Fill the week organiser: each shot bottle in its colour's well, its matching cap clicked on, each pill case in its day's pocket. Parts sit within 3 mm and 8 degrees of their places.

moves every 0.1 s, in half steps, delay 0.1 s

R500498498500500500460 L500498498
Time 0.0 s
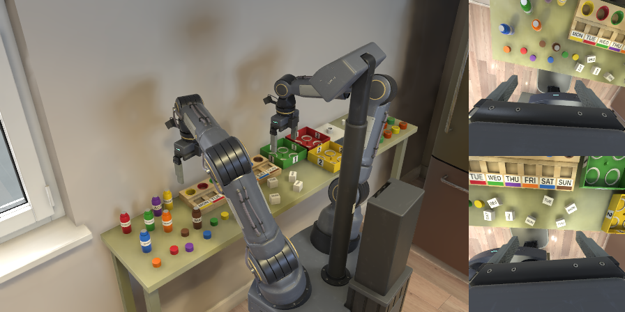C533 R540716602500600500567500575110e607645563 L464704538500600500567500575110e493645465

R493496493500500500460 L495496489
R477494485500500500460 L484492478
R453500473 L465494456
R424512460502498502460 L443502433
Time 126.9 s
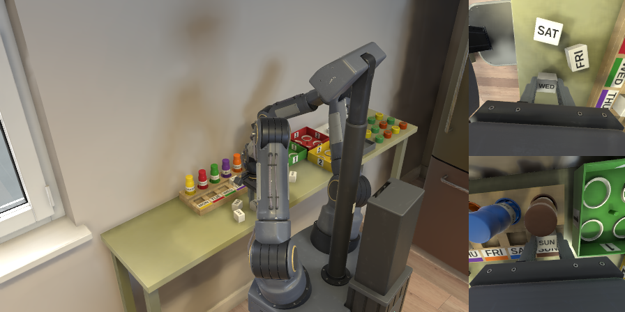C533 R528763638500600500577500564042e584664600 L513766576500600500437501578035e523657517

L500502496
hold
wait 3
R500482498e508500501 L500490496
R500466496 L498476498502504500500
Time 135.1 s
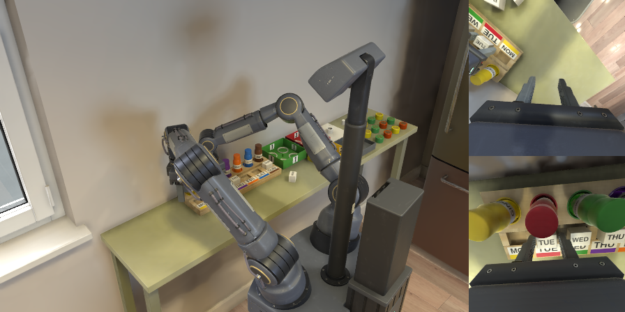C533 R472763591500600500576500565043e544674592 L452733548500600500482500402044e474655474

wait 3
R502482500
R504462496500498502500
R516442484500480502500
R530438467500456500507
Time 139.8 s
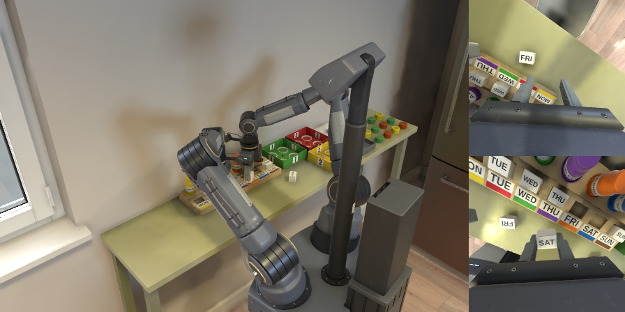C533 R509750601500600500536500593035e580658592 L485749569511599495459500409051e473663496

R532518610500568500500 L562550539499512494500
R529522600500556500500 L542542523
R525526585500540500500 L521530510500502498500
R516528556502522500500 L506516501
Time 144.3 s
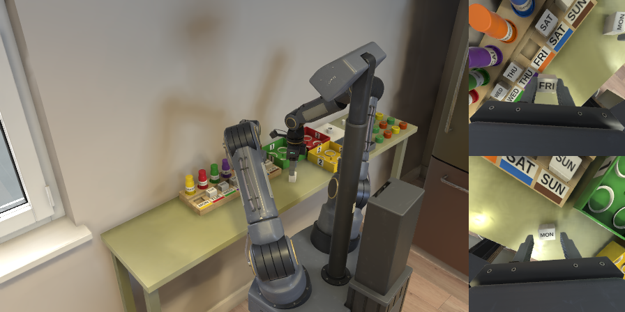C533 R553760623500600500525500597051e603653584 L511753604503599515598500479035e502665522

L483492544502412500500
R500498498 L483498546500412500500
L483510544500420500500
L485522543500430500500
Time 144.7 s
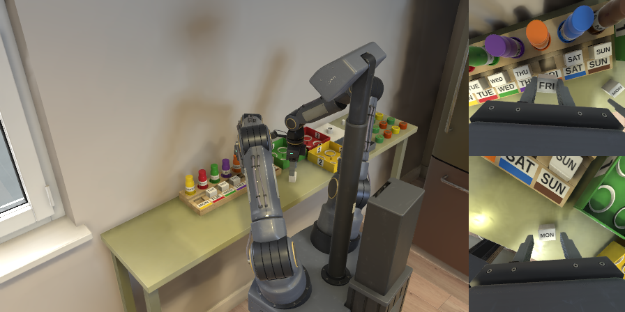C533 R553760623500600500525500597051e603654585 L507753615493599513589500546035e513673532

L489528529502454500500
L495526511502480500500
L498514500502494500500
hold
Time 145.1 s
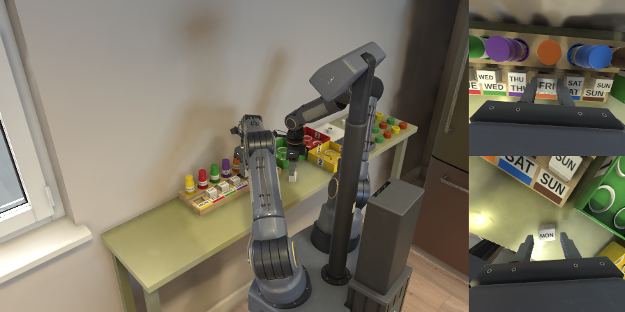C533 R553760623500600500525500597051e603654585 L505758620490599512577500564035e515679536

hold
L500498498
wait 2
R500508498500498498500 L500504498
R500520498 L500510498
R498528498 L498518498
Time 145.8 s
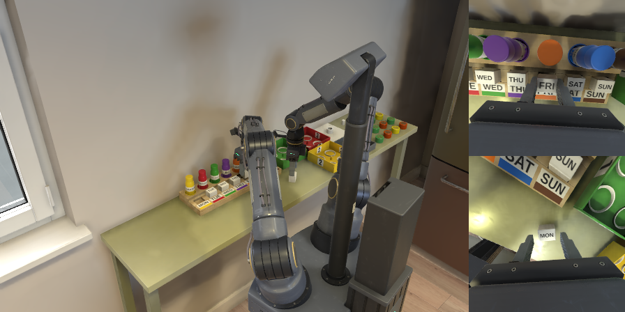C533 R553760623500600500525500597051e603654585 L505758620490599512577500564035e515679537

R500530496500500500480 L498518496
R500520496 L500514496
R500512496 L500508496500500500510
L500502498500500500509
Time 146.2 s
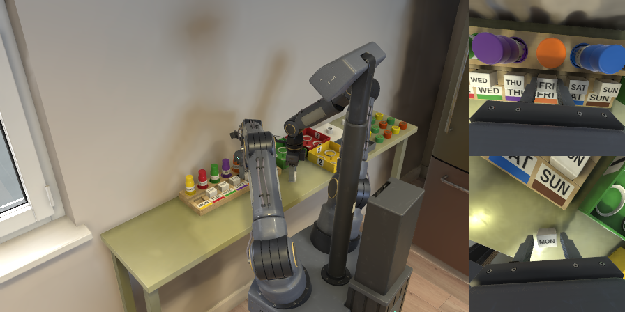C533 R553766623501600499525500597051e601656589 L505762620490599512577500564035e515680538

R500500498
hold
L500498496
hold
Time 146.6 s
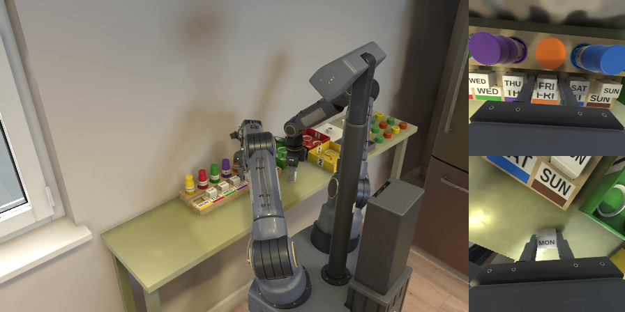C533 R553767623501600500525500597034e601656589 L505762620490599512577500564044e515681538

hold
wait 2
L500482498
L500462496
L499432490
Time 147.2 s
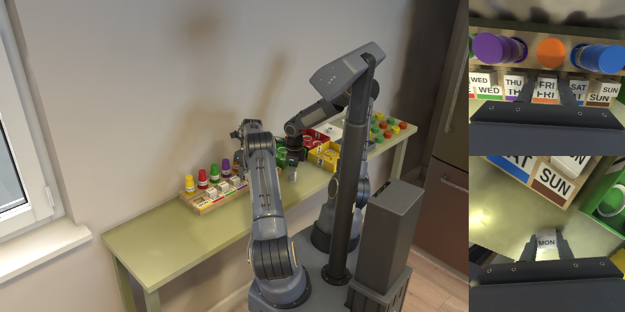C533 R553767623501600500525500597034e601656589 L505760620490599512577500564044e515680538

R500496498 L498414480
R498486496 L495416453
R493474493 L492432423500500500540
R468462482502504500500 L488450402500500500540
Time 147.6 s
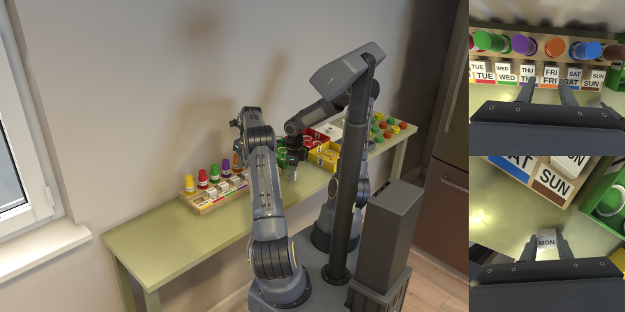C533 R553765623501600500525500597034e601656589 L504745614490599512577500564044e515672531

R441460471500508500500 L487460398500500500540
R420466463500512500500 L485468396498500500540
R410474458500516500500 L485470396498500500540
R402478453500520500500e457512524 L488470392
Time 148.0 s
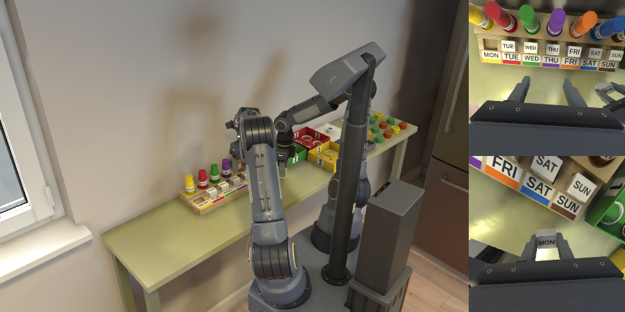C533 R538758616501600500533500595034e596655588 L501736590490599512577500564078e512652509

R402480453500520502500 L489468394
R402480453500522502500 L487468394
R404480455500520500500 L487470396
R402480455500520500500 L487470394
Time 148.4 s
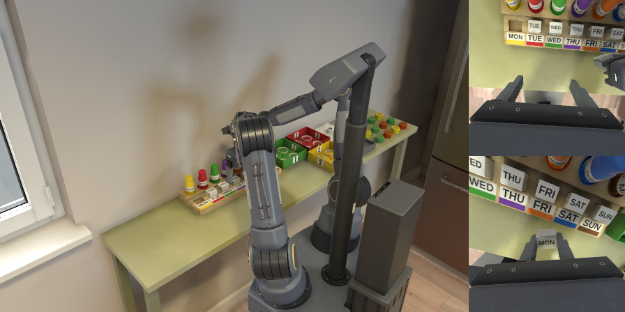C533 R518754607501600500546500589034e585658592 L499730569490599512577500564089e509644488

R402482455500520500500 L487470394
R402480453502522502500 L487470394
R404482453502522502500 L487470394
R404480453500522502500e422524498 L488470392
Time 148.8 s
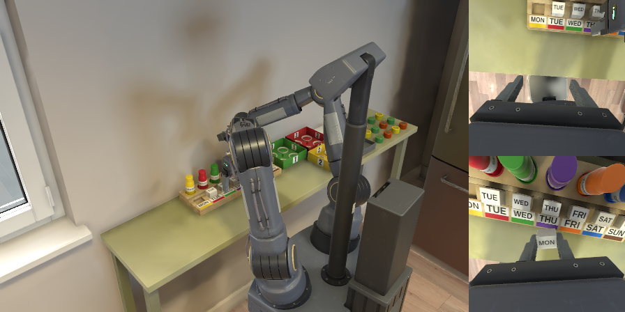C533 R500751599500600500557500582034e573660593 L496725550490599512577500564089e507642472

R404482455500520500500 L487472396
R402484455500520500500 L488480402
R402490455500520500500 L490492410
R404500455500520502500 L495504437
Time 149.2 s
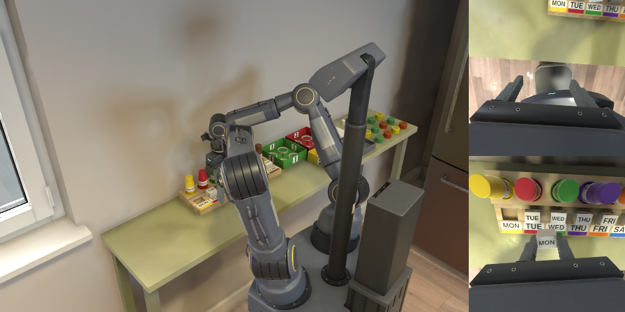C533 R480747590501600500569500572034e556665591 L494721530490599513577500564089e503644448

R410512458502516502500 L497512468
R425534466502512502500 L501510490
R446550476
R473548489500502502500
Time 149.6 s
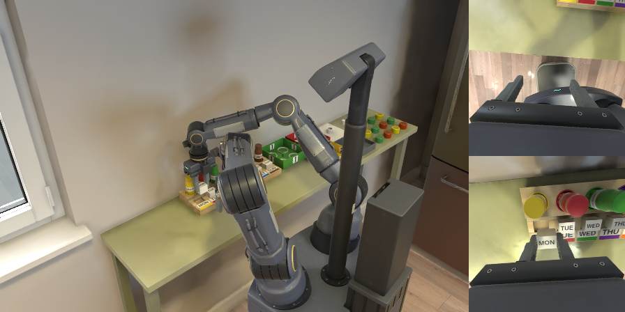C533 R462752582501600500576499565034e539673585 L493723523490599512577500564089e502647440

R492532495 L502498500
R502516500
hold
hold
